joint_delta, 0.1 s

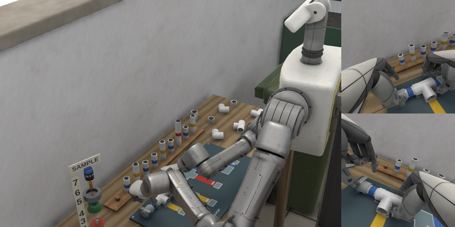R joints 24 -1 -63 81 -15 -67 90, 533 164 31, 5 34 -94, 99 -13 0, 21, tips 14 23 134, 16 72 136, 7 48 68, -11 46 60. L joints 6 44 -29 113 34 -52 40, 549 266 78, -3 -32 -95, -99 11 0, 31, tips 13 -18 134, 16 -84 136, 7 -47 81, -11 -43 71. Torso joints 922. Base. Camera -134 1336 1245, 40 -75 -52, -89 -45 -4

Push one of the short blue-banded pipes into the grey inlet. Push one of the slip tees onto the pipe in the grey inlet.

R500500500501500500500508t499493500i500509500m500499502r500499503 L500501500501502499500501t500500500i500500500m500501500r500500500 B500500500
